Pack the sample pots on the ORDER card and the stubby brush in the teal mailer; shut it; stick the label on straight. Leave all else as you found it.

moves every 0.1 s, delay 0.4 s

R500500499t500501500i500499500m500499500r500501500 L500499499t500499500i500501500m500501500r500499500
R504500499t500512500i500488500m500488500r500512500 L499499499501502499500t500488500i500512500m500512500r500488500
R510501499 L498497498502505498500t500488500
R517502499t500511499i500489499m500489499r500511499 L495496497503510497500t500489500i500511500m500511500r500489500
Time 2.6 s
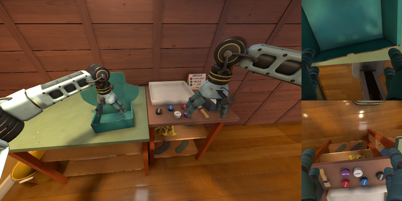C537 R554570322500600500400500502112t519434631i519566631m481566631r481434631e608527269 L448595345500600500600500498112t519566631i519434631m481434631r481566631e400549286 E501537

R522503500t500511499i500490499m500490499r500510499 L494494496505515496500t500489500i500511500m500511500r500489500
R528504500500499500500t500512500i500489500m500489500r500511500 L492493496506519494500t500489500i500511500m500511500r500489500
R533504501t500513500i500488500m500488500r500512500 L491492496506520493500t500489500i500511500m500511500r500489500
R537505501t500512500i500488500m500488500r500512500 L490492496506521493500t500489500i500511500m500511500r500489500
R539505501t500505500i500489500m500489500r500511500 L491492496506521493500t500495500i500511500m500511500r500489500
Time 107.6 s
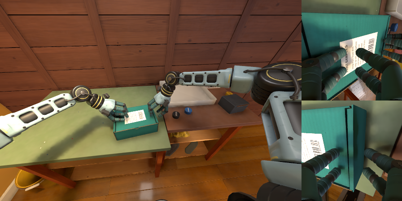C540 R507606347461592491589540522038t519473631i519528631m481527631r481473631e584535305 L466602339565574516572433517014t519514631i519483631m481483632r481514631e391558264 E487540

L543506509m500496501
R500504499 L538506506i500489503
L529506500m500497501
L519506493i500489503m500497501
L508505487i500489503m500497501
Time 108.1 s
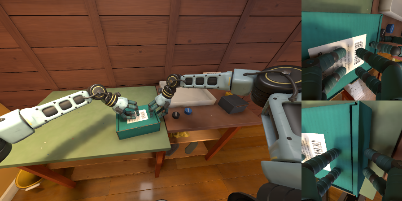C540 R507608348459591491588542522039t519473631i519528631m481527631r481473631e585537305 L481602344565574516573433517014t519514631i519483632m481483632r481514631e399557273 E487540

Rr500501500 L496505485i500489503m500497501
L483504486i500489503m500497501
L470504487499500500500
L460503488
Rt500503500 L456503489m500497500
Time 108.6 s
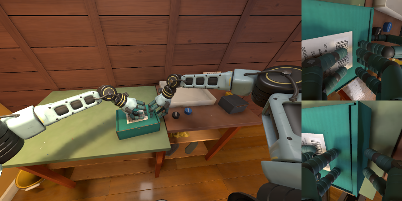C540 R507608347459591491588542522040t519472631i519528631m481527631r481472631e585537305 L490603342565574516573433517012t519514631i519485631m481485632r481514631e404557276 E487540

Rr500502499 L456503489
Rt500504500 L457503489
L463503491
Rt500505500r500502500 L470503493
R500499499r500501500 L478500496i500489502
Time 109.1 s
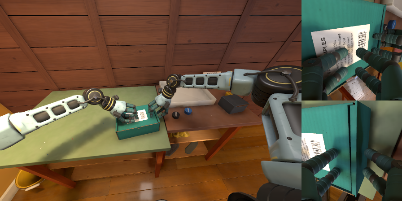C540 R507608347459591491588542522040t519471631i519528631m481527631r481472631e585537305 L476603337565574516572433517011t519514631i519486631m481485631r481514631e395557269 E487540

R500491499r500500501 L481495498m500498501
R505478501t499493500i500510500m500511500r500488500 L480484500t500512500i500476500m500485500r500512500
R513464502t500489500 L476469500t500519500i500467498m500481499r500519500
R521456503t500489500i500509500e507493495 L472458498i500470496m500486499e493483490
R527456504r500496500e513489488 L468453494i500493499
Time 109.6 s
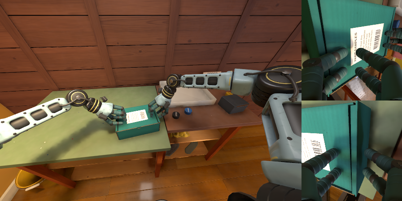C540 R507608347459591491588542522039t519472632i519528631m481527631r481474631e585537304 L463603334565574516572433517012t519514631i519486632m481484631r481514631e388558260 E487540

R527463505e511490489 L470458493i500508500m500498500
R521472504 L476467493i500512501
R514482503 L484479495i500509500
hold
L497496499
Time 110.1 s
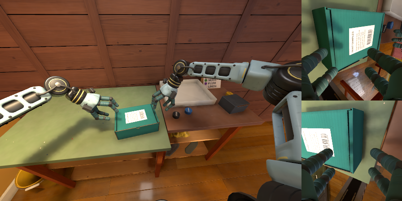C540 R514592349460591491589541522059t518462632i519537631m481537631r481462631e590532300 L451588333565574516572433517060t519533631i519456630m481467631r481532631e384553255 E487540

L500499499
hold
hold
hold
hold
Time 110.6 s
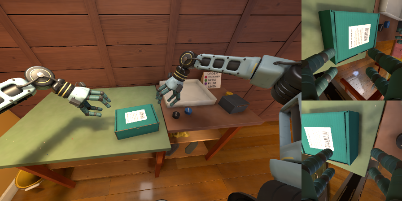C540 R519586350460591490589541522060t518462632i519538631m481538631r481462631e592530298 L446581332565574516572433517050t519533631i519467631m481467631r481533631e383550252 E487540

R500500498 L501500499
hold
hold
R501499498
hold
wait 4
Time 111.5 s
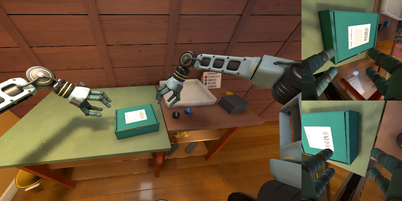C540 R519586350460591490589541522060t518462632i519538631m481538631r481462631e592530298 L446581332565574516572433517050t519533631i519467631m481467631r481533631e383550252 E487540

hold
hold
hold
hold
hold
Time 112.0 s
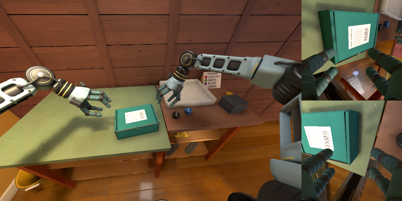C540 R519586350460591490589541522060t518462632i519538631m481538631r481462631e592530298 L446581332565574516572433517050t519533631i519467631m481467631r481533631e383550252 E487540

done
